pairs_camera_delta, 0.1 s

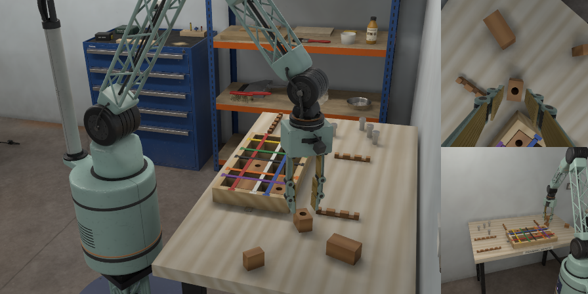R 233 153 1402, 4 90 44, -98 12 -15, 53. Base. Camera 1682, -4 -90 -44

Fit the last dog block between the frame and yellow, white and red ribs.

position x=+0 y=+2 z=+0 rotation rx=-0.1 ry=+0.0 rz=-0.1 | base forward=+0 left=+0 turn_left=+0.0
